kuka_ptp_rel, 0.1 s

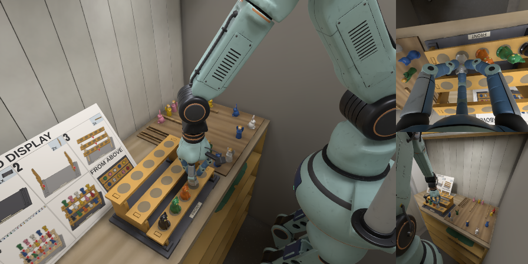R joints -33 28 115 -7 32 -14, 370 236 110, 1 -1 -100, 61 79 0, 15, tips 0 -15 146, 12 7 146, -14 9 146. Torso joints 309. Base. Camera 118 630 643, 40 -67 -62, -86 -51 0

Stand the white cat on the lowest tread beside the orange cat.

PTP_REL {A1 -0.18, A2 0.42, A3 0.23, A4 -0.87, A5 -0.66, A6 0.66}
GRIP(0.1)
SET_thumb({thumb_x 0.0, thumb_y -0.9, thumb_z 0.5})
SET_index({index_x 0.8, index_y 1.3, index_z 0.8})
SET_middle({middle_x -2.0, middle_y 1.5, middle_z 1.0})
